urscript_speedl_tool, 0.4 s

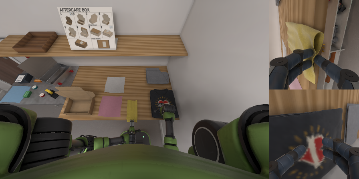R 255 876 297, 0 77 64, 0 -64 77, 30, tips 0 -24 145, 12 23 147, -12 23 147. L -26 1003 179, 0 50 86, 0 86 -50, 1, tips 0 8 146, 12 -10 147, -12 -10 147. Base. Head 0 60. Camera 1007, 0 87 50, 100 0 0

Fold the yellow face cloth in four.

speedl(in_tool([0.000, 0.000, 0.000, 0.00, 0.00, 0.00]), a=5) # right
rq_move(195) # right
set_thumb([0.000, 0.000, 0.000]) # right
set_index([0.000, 0.000, 0.000]) # right
set_middle([0.000, 0.000, 0.000]) # right
speedl(in_tool([-0.001, -0.001, 0.000, 0.00, 0.00, 0.00]), a=5) # left
rq_move(254) # left
set_thumb([0.000, -0.012, -0.003]) # left
set_index([0.000, 0.015, -0.001]) # left
set_middle([0.000, 0.016, -0.002]) # left
set_base([0.000, 0.000, 0.000])
set_head([0.00, 0.00])
